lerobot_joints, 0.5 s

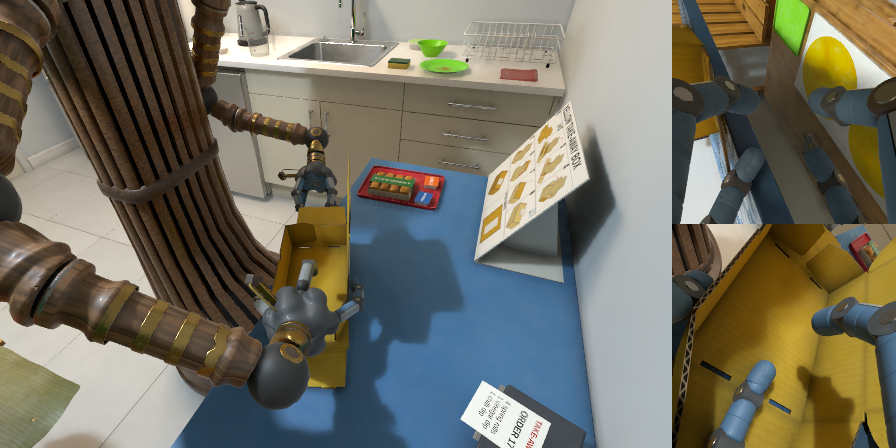R joints 66 64 -117 71 136 -77 -28, 541 -285 828, -28 85 -46, 95 30 -2, 149, tips 0 -85 180, 45 0 179, 27 83 172, -24 0 180. L joints 6 -31 3 110 65 -73 -48, 382 52 749, 34 -82 -47, -78 3 -62, 63, tips 0 41 179, 42 0 178, -1 -41 179, -42 0 179. Torso joints 423. Base. Camera 802 -721 1408, -33 71 -62, 92 39 -3
{"right_j1.pos": 65.7, "right_j2.pos": 64.0, "right_j3.pos": -116.6, "right_j4.pos": 70.7, "right_j5.pos": 136.4, "right_j6.pos": -77.0, "right_j7.pos": -28.2, "right_grip.pos": 76, "right_thumb_x.pos": 0.0, "right_thumb_y.pos": -85.1, "right_thumb_z.pos": 179.9, "right_index_x.pos": 44.8, "right_index_y.pos": 0.0, "right_index_z.pos": 178.8, "right_middle_x.pos": 26.7, "right_middle_y.pos": 83.3, "right_middle_z.pos": 171.6, "right_ring_x.pos": -24.3, "right_ring_y.pos": -0.1, "right_ring_z.pos": 179.8, "left_j1.pos": 5.9, "left_j2.pos": -30.5, "left_j3.pos": 2.8, "left_j4.pos": 110.4, "left_j5.pos": 65.5, "left_j6.pos": -72.8, "left_j7.pos": -47.6, "left_grip.pos": 32, "left_thumb_x.pos": 0.0, "left_thumb_y.pos": 41.5, "left_thumb_z.pos": 178.8, "left_index_x.pos": 41.7, "left_index_y.pos": 0.4, "left_index_z.pos": 178.5, "left_middle_x.pos": -0.8, "left_middle_y.pos": -41.2, "left_middle_z.pos": 178.5, "left_ring_x.pos": -42.0, "left_ring_y.pos": 0.2, "left_ring_z.pos": 178.8, "t1.pos": 422.9, "forward.pos": 0.0, "left.pos": 0.0, "turn_left.pos": 0.0}

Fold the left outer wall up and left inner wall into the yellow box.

{"right_j1.pos": 65.6, "right_j2.pos": 63.6, "right_j3.pos": -116.5, "right_j4.pos": 70.4, "right_j5.pos": 136.6, "right_j6.pos": -77.3, "right_j7.pos": -28.5, "right_grip.pos": 68, "right_thumb_x.pos": 0.0, "right_thumb_y.pos": -82.4, "right_thumb_z.pos": 180.3, "right_index_x.pos": 45.6, "right_index_y.pos": 0.0, "right_index_z.pos": 178.7, "right_middle_x.pos": 26.9, "right_middle_y.pos": 79.0, "right_middle_z.pos": 171.7, "right_ring_x.pos": -25.4, "right_ring_y.pos": 0.7, "right_ring_z.pos": 180.0, "left_j1.pos": 5.9, "left_j2.pos": -31.2, "left_j3.pos": -1.0, "left_j4.pos": 122.1, "left_j5.pos": 59.6, "left_j6.pos": -74.9, "left_j7.pos": -35.5, "left_grip.pos": 33, "left_thumb_x.pos": 0.0, "left_thumb_y.pos": 41.7, "left_thumb_z.pos": 178.8, "left_index_x.pos": 42.4, "left_index_y.pos": -0.2, "left_index_z.pos": 179.1, "left_middle_x.pos": -0.2, "left_middle_y.pos": -42.3, "left_middle_z.pos": 178.8, "left_ring_x.pos": -42.2, "left_ring_y.pos": 0.2, "left_ring_z.pos": 178.7, "t1.pos": 422.9, "forward.pos": 0.0, "left.pos": 0.0, "turn_left.pos": 0.0}
